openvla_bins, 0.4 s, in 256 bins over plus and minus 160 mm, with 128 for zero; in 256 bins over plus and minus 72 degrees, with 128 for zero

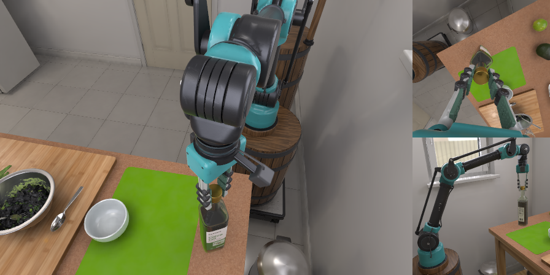R 16 112 475, 0 66 75, -76 49 -43, 30. Camera 710, -1 -66 -75

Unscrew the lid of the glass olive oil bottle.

128 122 122 128 128 128 93
